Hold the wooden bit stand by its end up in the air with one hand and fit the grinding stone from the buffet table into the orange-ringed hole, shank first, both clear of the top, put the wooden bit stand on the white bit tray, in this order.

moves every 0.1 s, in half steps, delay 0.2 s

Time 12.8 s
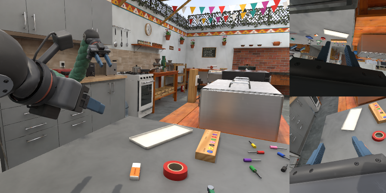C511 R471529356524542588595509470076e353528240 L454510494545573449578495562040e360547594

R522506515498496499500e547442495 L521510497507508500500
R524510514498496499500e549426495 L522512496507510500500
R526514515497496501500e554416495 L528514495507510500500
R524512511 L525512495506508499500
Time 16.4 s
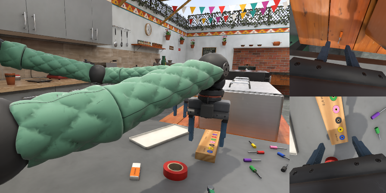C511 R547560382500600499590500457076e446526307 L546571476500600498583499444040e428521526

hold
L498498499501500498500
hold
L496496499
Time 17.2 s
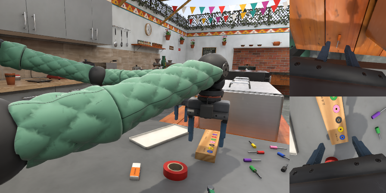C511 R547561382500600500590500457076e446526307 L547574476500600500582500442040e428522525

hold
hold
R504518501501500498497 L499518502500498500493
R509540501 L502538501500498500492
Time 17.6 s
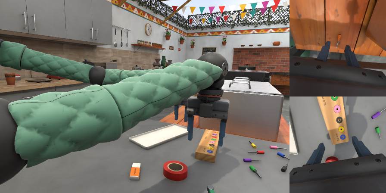C511 R547560382500600500590500457076e446526307 L547574476500600500582500442040e428522525

R506546502 L500544500
R503536502 L499534502
R499522502 L498520503500498500500
R496514502 L496512502
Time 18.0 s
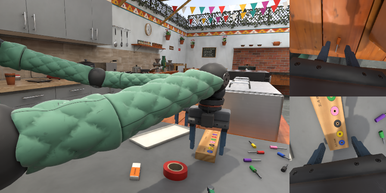C511 R549569382500600500590500457073e446529308 L548582476500600500582500443036e428525522

R496508502 L494508501
R497506501 L496506502
hold
hold
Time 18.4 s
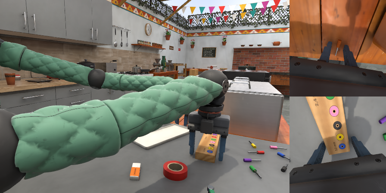C511 R548572382500600500590500457073e445530308 L548585476500600500583500444032e428526522

hold
R496494502500500500460 L497496501500500500468
R496494502500500500460
R499496502500500500460
R499496502500500500460
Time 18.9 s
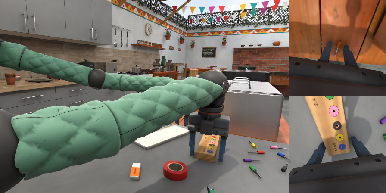C511 R548572382500600500590500457073e445530308 L548585476499600500583501444030e428526521

R497496501500500500490
R497496501500500500490
R497496501500500500490
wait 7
R497496501
hold
hold
R497490501 L496476502
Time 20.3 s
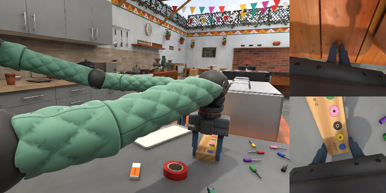C511 R548572382500600500590500457055e445530308 L548585476499600500583501444008e428526521

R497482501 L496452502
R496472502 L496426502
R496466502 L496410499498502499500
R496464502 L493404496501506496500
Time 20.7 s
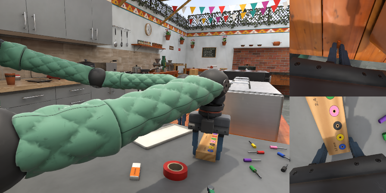C511 R548570382500600500590500457055e445529308 L548577476500600501583501444008e429522523

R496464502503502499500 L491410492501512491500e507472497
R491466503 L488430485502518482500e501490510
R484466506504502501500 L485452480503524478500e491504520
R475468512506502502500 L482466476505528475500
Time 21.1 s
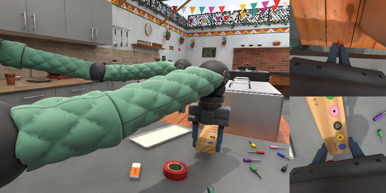C511 R548564382500600500590500456055e446527307 L547559474507600501578495437008e428517529

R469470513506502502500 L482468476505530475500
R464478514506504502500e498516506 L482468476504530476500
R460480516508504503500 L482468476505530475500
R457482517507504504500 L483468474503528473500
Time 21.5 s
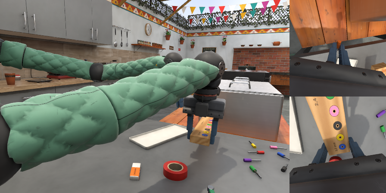C511 R542558384499600504589503455055e444527305 L544553469525597501561485422008e424517538

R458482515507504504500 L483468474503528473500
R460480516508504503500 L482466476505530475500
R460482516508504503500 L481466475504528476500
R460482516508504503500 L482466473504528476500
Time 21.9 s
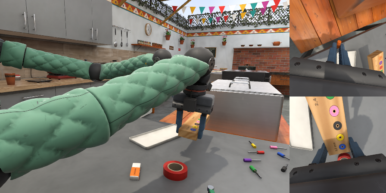C511 R534555388496600509588507452055e442529302 L541547464543590498540479411008e421518546

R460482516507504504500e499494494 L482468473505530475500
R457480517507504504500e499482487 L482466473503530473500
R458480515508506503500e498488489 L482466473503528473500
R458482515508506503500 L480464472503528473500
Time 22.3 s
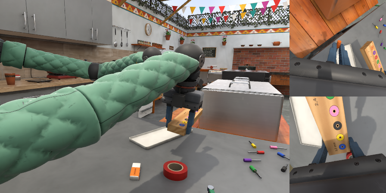C511 R526553391494599513586512450055e440528298 L537540458558581490516477404008e417518552

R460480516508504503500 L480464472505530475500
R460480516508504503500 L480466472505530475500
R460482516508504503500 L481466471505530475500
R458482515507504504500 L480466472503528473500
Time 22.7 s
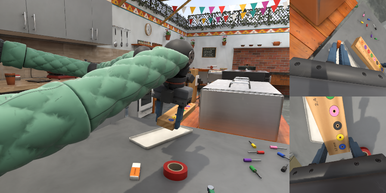C511 R517550394492598518584516448055e438528295 L534534452569570479491480402008e414518557

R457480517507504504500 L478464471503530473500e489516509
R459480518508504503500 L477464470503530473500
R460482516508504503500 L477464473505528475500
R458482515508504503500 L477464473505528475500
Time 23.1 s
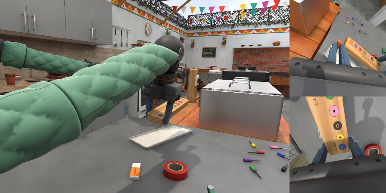C511 R509547397490597523582521446055e436528292 L530527445575557466468487406008e411519561

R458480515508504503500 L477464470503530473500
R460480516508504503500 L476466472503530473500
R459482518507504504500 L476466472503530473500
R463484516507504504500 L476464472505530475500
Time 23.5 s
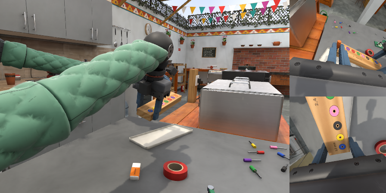C511 R501544400489595528580525445055e434529290 L526520439576545452448498415008e409519565

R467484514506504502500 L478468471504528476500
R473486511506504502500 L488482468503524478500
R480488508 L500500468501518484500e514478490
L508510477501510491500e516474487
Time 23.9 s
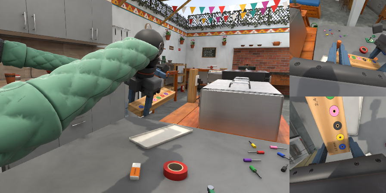C511 R494541403487594532577529444055e432530288 L522515433572533439433511427008e408516567

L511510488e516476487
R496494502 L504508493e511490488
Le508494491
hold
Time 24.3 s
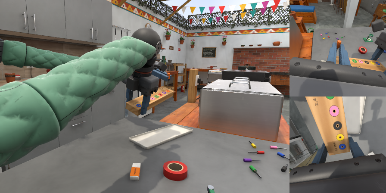C511 R493541403487594532577530443055e432530288 L524518429570531436430514430008e410512566

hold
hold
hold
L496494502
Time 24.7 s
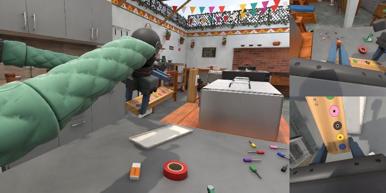C511 R493541403487594532577530443055e432530288 L524518429570531436430514430008e410512566

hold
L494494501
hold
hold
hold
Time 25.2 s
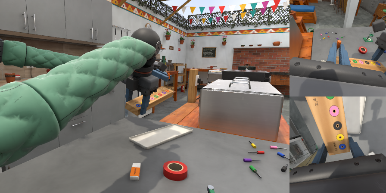C511 R493541403487594532577530443055e432530288 L524517429570531436430514430008e410511566

L499502502507498507500
L502510501513496513500
L503512499514498514500
L501514503511498512500
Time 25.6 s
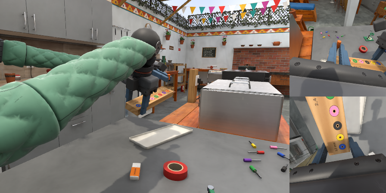C511 R493541403487594532577530443055e432530288 L525518429570537438430514430008e411507565

L498510506507498507500
L497508505
L496502502502500501500
hold
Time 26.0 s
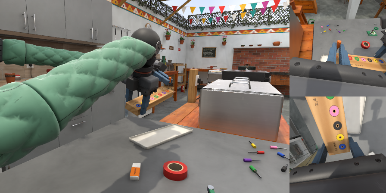C511 R493541403487594532577530443055e432530288 L525521429568544441430514430008e413503564

hold
L497498501
hold
L496500502
L496500502
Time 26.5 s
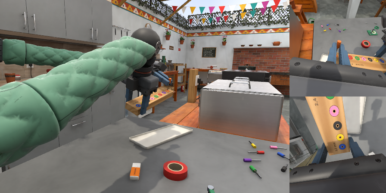C511 R493541403487594532577530443055e432530288 L525522429568545442430514430008e413502564

L496502502
L496502502
L495502504
L495502504
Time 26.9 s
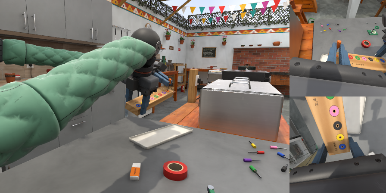C511 R493541403487594532577530443055e432530288 L525522429568545442430514430008e413503564

L497504505
L497506505
L495508504
L494508506
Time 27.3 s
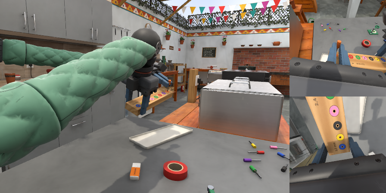C511 R493541403486594531577530444055e432530288 L525524430568545441430514430008e412504564

L494508506
L494508506
L495506504
hold
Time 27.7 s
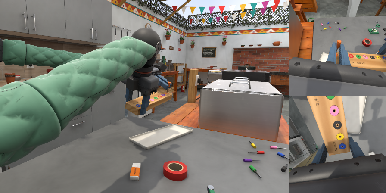C511 R493541403486594531577530444056e432530288 L524526431568545441430514430008e412505565

hold
hold
L496498502
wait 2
L496498502
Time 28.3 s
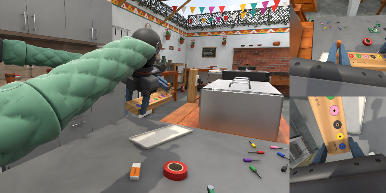C511 R493541403487594532577530444055e432530288 L524527431568545442430514430008e411506565

L496498502499500502500
L495500504498498503500
L496500502496498502500
L496500502
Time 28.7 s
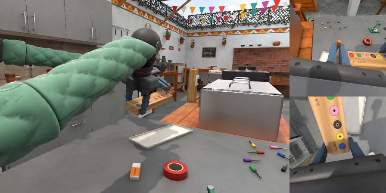C511 R493541403487594532577530444055e432530288 L524527431567545441430513430008e411506566

L496498502499500502500
hold
hold
L497498501499500502500
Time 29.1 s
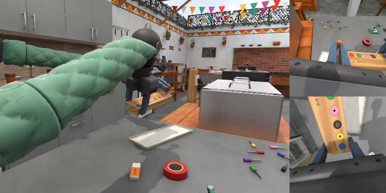C511 R493541403486594532577530444055e432530288 L524527432567545441430511429008e411507566

L498498503495498504500
L498500503494496506500
L498502503494496506500
L498502503495498504500
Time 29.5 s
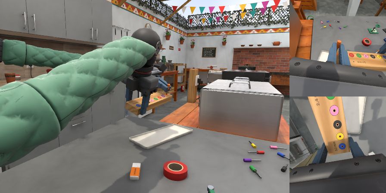C511 R493541403487594532577530444055e432530288 L524528432567545441431508428008e411507566

L495502504
L495504504
L495504504
L495504504
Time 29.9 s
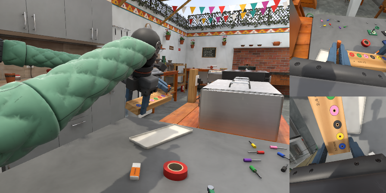C511 R493541403487594532577530444055e432530288 L524529432567545441432505427008e410509566

L495504504497500501500
L496504502
L496502502
hold
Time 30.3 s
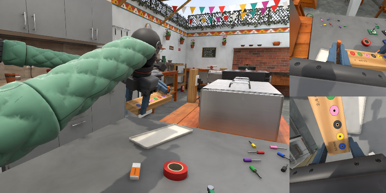C511 R493541403486594532577530444055e432530288 L524530433566544440432504427008e410510566

hold
L497498501500500500510
L496498502500500500509
hold
hold
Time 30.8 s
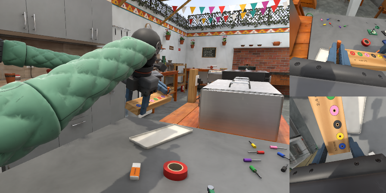C511 R493541403486594531577530443055e432530288 L524531433567544440432504427013e410510566

L494494501
L483486510
L470478523
L462472535
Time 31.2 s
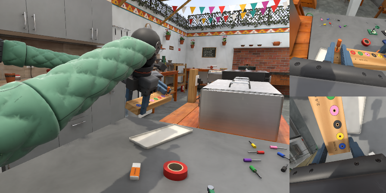C511 R493541403487594532577530443055e432530288 L523531433566545440432504427017e409510567

L462474535
L474482521
hold
hold
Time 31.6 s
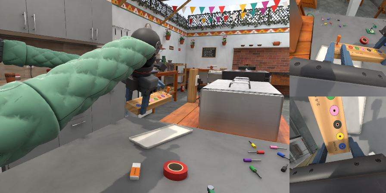C511 R493541403487594532577530443055e432530288 L517526440567544440432504427017e404508574

hold
hold
hold
L495494504
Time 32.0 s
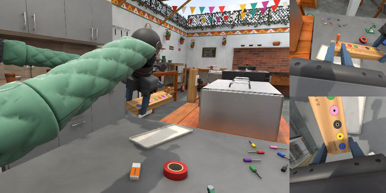C511 R493541403487594532577530443055e432530288 L516526439566545440432504427017e404508574

L497494505
L497496505
hold
hold
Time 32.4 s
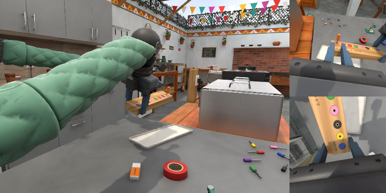C511 R493541403487594532577530444055e432530288 L516525440567544440432504427017e404507574

hold
R506508506496504495500 L487492508
R514522512490510491500 L479484517500500500509
R522534517485514487500 L471476529502498501500
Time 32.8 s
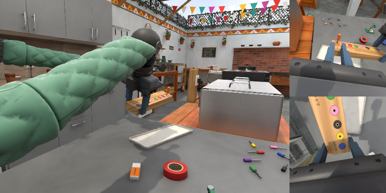C511 R494542403488594531576529442055e432530288 L516525441567545440432504427017e403507575

R528542519480516484500 L468472534502498501516
R528550519478518483500 L469470539502498501500
R528558519478518483500 L470470540503498502512
R522562515483514486500 L472468541506496502500
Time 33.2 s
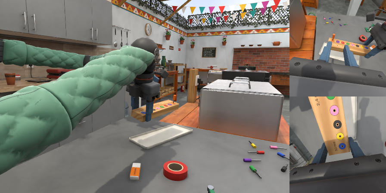C511 R500551407500598518571512431055e436532294 L510520447567546441433504426033e398504581

R513562509488510489500 L475470541506496502505
R505550503 L480476533503496502500
R501532503 L485482522502498501500
R499510502 L491490510
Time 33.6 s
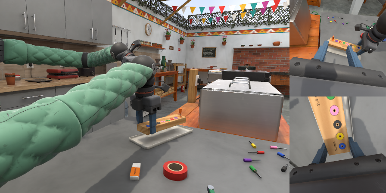C511 R503565409508599508566501424055e437535297 L505515455568548445435506424050e393499587

hold
hold
L497498501
hold
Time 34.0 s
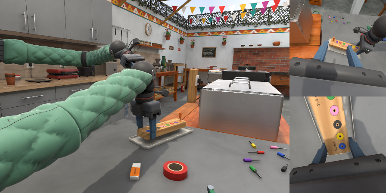C511 R503566409508599508566501425055e436536297 L505514457568549445435506424050e392498588

hold
hold
L498498496
hold
L498498499
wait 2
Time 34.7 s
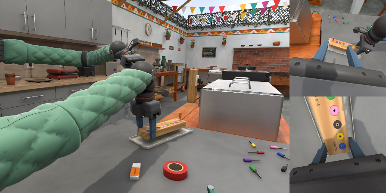C511 R503566409508599508566501425055e436536297 L505514456568549445435506424050e392498587

R498508503498500499500
R498520503
R496522502498500499500
R497512501
